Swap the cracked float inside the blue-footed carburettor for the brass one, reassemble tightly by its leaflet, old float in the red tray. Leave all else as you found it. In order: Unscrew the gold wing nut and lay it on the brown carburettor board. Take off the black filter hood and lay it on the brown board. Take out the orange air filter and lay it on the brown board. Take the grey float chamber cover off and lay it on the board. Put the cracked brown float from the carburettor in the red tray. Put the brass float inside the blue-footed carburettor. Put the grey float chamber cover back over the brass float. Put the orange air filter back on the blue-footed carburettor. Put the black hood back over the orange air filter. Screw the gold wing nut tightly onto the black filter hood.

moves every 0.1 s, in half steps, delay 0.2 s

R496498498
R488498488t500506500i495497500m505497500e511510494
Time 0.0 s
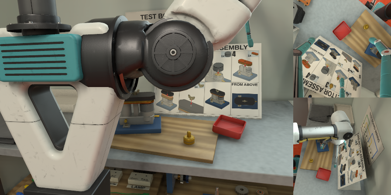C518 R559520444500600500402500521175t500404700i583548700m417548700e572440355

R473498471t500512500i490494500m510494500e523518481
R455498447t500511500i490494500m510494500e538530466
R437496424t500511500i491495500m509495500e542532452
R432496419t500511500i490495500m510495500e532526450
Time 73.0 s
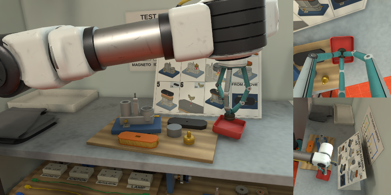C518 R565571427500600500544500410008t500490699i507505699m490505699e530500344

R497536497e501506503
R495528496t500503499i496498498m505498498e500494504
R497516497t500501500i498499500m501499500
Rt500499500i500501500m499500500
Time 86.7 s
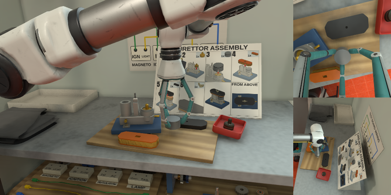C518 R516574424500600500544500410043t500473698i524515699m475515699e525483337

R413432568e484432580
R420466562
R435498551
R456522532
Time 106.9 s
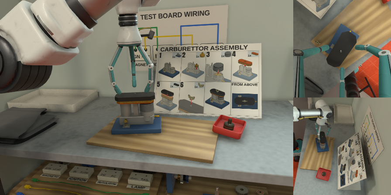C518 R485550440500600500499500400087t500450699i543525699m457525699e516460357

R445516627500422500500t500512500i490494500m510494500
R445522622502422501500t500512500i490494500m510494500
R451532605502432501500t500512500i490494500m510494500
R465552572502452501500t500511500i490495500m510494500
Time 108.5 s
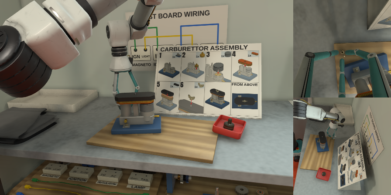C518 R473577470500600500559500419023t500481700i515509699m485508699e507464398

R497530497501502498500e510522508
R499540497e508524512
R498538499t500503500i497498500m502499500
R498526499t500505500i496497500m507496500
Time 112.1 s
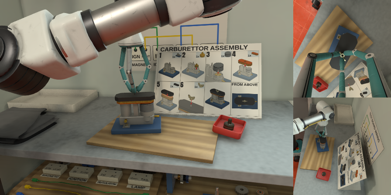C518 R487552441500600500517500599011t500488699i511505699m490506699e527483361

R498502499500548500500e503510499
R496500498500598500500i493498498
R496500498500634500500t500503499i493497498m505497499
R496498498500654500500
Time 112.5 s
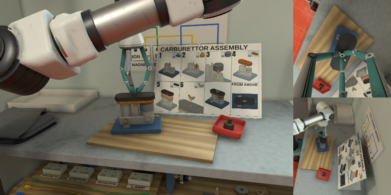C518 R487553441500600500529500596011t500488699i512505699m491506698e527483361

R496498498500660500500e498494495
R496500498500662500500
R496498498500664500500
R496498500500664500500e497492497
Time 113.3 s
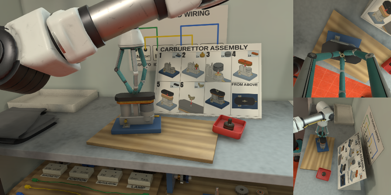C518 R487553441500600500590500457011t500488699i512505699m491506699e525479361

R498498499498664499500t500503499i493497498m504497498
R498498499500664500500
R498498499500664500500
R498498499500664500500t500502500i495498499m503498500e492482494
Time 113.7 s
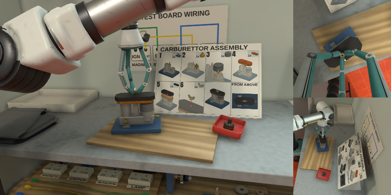C518 R486553441500600500523500403011t500488698i512505699m491505698e524476360

R498498499500664500500
R498500499500664500500
R499500497500664500500i494498498m503498498
R499500497500664500500t500503499i493498498m504498498e484470496
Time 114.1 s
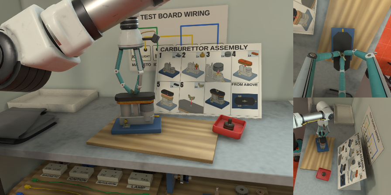C518 R486553441500600500438500422011t500488699i512505699m491505699e522471360

R499498497500664500500i493497497
R499498497500664500500t500504499
R499498497500662500500i493497498e475460498
R499498497500654500500m504497498
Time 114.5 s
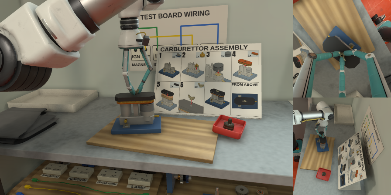C518 R487553441500600500400500500011t500488699i511505699m491505699e519465359

R497498497500614500500
R497498497500566500500t500502499i496498498m503498499
Rt500501500i499499500m501500500
Rt500499500i501500500m500501500
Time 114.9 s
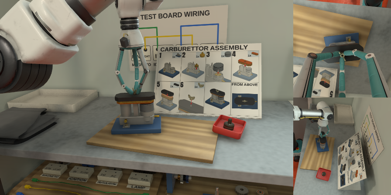C518 R487553441500600500428500569011t500488699i511506699m490505698e515458359

Rt500498500i501501500m499501500
Rt500497500i502501500m498501500
Rt500497500i502501500m498501500
Rt500494500i505503500m495503500
Rt500490500i506504500m492504500
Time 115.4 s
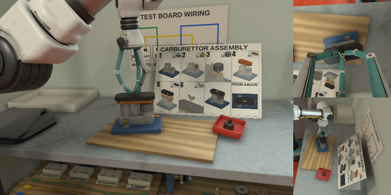C518 R487553441500600500433500574015t500486699i513507699m489507699e514457359

Ri505504500
Rt500497500
Rm498501501
R498498499t500501501
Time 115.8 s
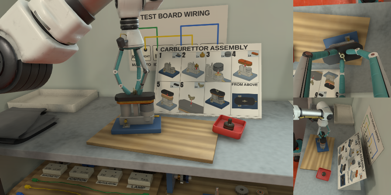C518 R487554441500600500433500574032t500476699i519511699m481511699e514457359

hold
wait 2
R496498498500452500500
R496498498500402500500
R498498499500364500500e536556498
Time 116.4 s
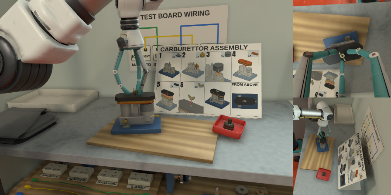C518 R487554441500600500432500573034t500477700i520512699m479512700e514457359

R498496499500348500500
R498496499500342500500
R496496498500340500500
R496496498500338500500
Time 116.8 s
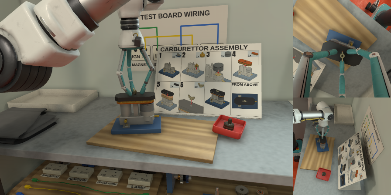C518 R487554441500600500401500511034t500477700i520512699m479512700e518463359

R496498498500338500500e523546501
R498498499500338500500
R498498499500340500500
R498498499500340500500
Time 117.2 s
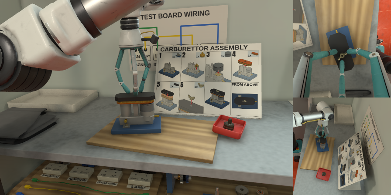C518 R487554441500600500428500430034t500477700i520512699m479512700e521469360

R496496498500340500500
R496496498502338501500e516538498
R497496497502338501500
R499498497500338500500
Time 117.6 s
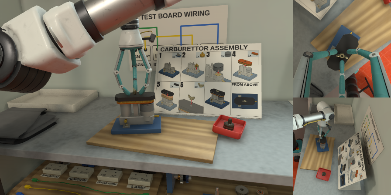C518 R487553441500600499508499400034t500477700i520512699m479512700e523474360

R498498499500340500500
R496498498500340500500
R496496498500338500500e511530500
R496496498500338500500
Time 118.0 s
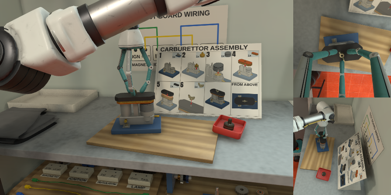C518 R487553441500600500582500443034t500477700i520512699m479512700e525478361

R496496498500338500500
R498498499500340500500
R498498499500340500500t500504500i498499500m503498500
R498496499500338500500t500509500i493496500m508496500
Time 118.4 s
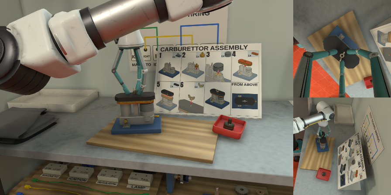C518 R487553441500600500596500528034t500477700i520512699m479512700e526481361

R496496498500346500500t500513500i490494500m511494500e507522499
R497498497500388500500t500506500i491495500m505497500
R497498497500436500500i501500499m505497499
Rt500505498i495499498m505497498
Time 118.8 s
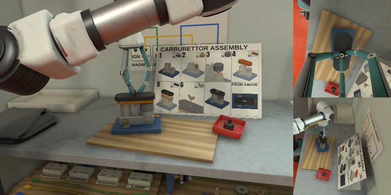C518 R487553441500600500541500591017t500487700i515509701m488507700e526482362

R498498499500498500500t500509497i491495496m510495496
R498498499500546500500t500507497i492495497m507496497
R498498499500596500500t500507497m509495496
R498496499500636500500t500507497i494499498m509494496
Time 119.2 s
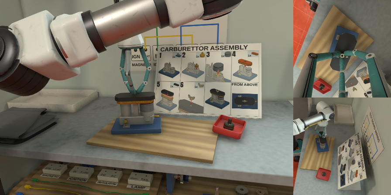C518 R487553441500600500526500597010t500489699i511505698m490506699e527484362

R497496501500654500500t500507498i492500498m508494497e500496496
R497496501500660500500t500508498i490500498m508493497
R498496499501662498500t500509497i488500497m510492496
R498496499501664498500t500510496i488499496m512491494
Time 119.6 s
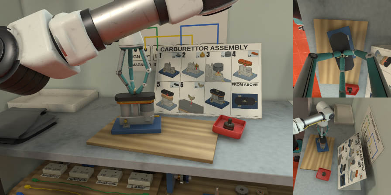C518 R487553441500600500582500557010t500490699i512504698m491506699e526482361

R498496499501664498500i488499496m512491495
R498498499500664500500e499494493
R499496497500664500500t500509497i488499496
R499496497500664500500
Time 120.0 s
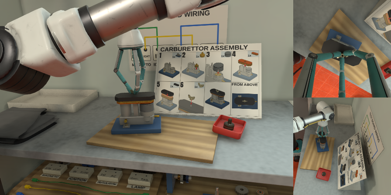C518 R487553441500600500596500471009t500490698i511505698m490505699e525479361

R499496497501664498500
R499496497501664498500
R499496497500664500500e494484493
R497498497500664500500
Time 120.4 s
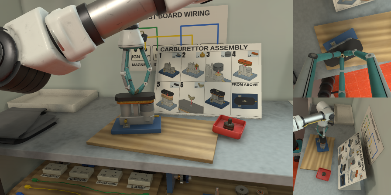C518 R487553441500600500537500407009t500490699i511505698m490505699e524477360

R497498497500664500500t500507498i490500497m511492495
R497496497500664500500t500506499i492501498m510493496e489478495
R497496497500664500500t500507498i490500497m511492495
R497496497500664500500t500506498i492502498m510493496
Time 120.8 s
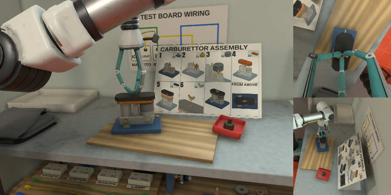C518 R487554441500600500450500413009t500490699i511505698m490505699e523473360

R496498498500662500500i492501498e484468498
R494496498500662500500t500505498i492501498
R494498498500664500500
R496496498500664500500t500507498i491501498m511492495e475458498
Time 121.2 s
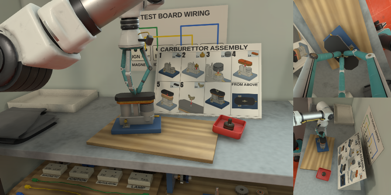C518 R487554441500600500404500474009t500490699i511506698m490505699e520467359

R496496498500656500500t500505498i492502498m510493495
R496496498500614500500t500507498i491501498m512493495
R496496498500566500500t500505498i493500498m509494496
Rt500502499i498500499m503498499
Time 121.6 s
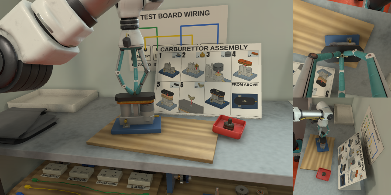C518 R487554441500600500424500565009t500490699i511506698m490504699e516459359

Rt500499500i501500500m499500500
Rt500499500i501501500m499500500
Rt500498500i501502500m499501500
Rt500498500i502502500m498501500
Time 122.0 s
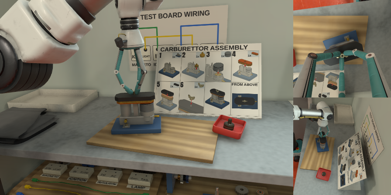C518 R487553441500600500438500579012t500488699i512505698m488505699e514457359

R498498499t500494500i505504500m495503500
Rt500490500i509507500m493505500
Ri507505501
Ri503502501m497503500
hold
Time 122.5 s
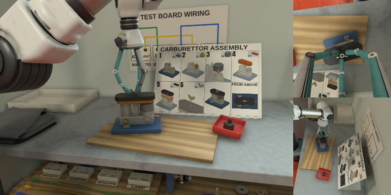C518 R487553441500600500438500579026t500481699i518510699m483509699e514457359

hold
R496498498500450500500
R496498498500402500500
R498498499500362500500e536556498
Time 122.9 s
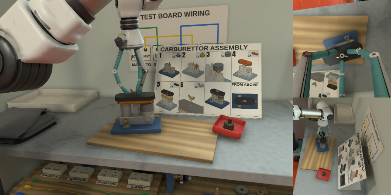C518 R487553441500600500438500579034t500477699i521512699m480511699e514457359

R498496499500346500500
R498498499500340500500
R498496499500338500500
R496498498500338500500e526550500
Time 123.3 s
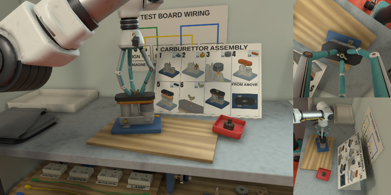C518 R487553441500600500402500518034t500477699i521512699m480511699e518463359

R496498498500338500500
R496498498500338500500
R498496499500338500500
R498496499500338500500
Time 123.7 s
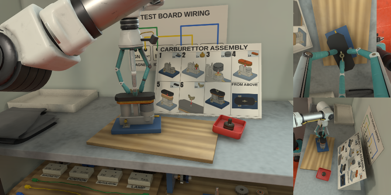C518 R487554441500600500424500435034t500477699i521512699m480511699e521470360

R498498499500338500500e518538499
R496498498502336501500
R496498498502336501500
R496496498500336500500
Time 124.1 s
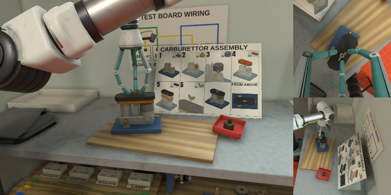C518 R487553441500600499503499400034t500477699i521512699m480511699e523474361

R496496498500338500500
R499498497500338500500e509526499
R498498499500338500500
R499498497500338500500
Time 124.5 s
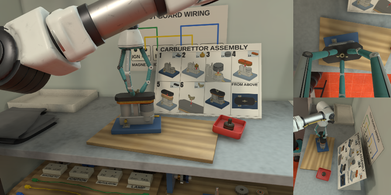C518 R487553441500600500580500440034t500477699i521512699m480511699e525478361

R496498498500336500500e509526499
R496498498500336500500
R498498499500336500500t500502500i498499500m502499500
R498496499500338500500t500507500i493496500m507496500
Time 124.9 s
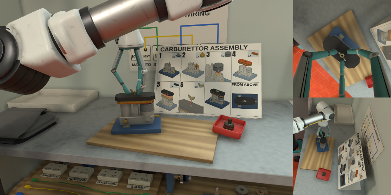C518 R487553441500600500597500525034t500477699i521512699m480511699e526480361

R498496499500346500500t500511500i490494500m510494500e507522499
R496498498500388500500t500511500i490494500m505497500
R496498498500434500500t500499500i498499499m504498498
Rt500500498i496498497m507496496
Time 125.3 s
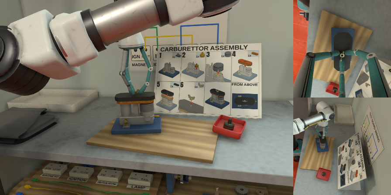C518 R487553441500600500544500590017t500486699i512507700m485508700e527483361

R496498498500498500500t500503497i494496496m509495496
R496498498500546500500t500503498i496497497m505497497
R497496497500598500500t500501500m503498499
R497496497500636500500t500503500i495497499m505496499
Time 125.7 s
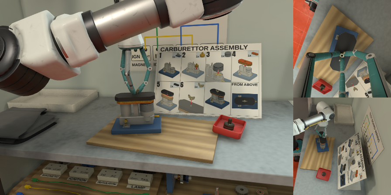C518 R487554441500600500528500596011t500487697i510506698m491506697e527484362

R497496497500654500500m504494499e498494495
R497496497500660500500t500504499i493498498m504490498
R497498497500662500500t500505498i491497497m505489497
R496498498500664500500t500506498i490497496m506488496e500498496
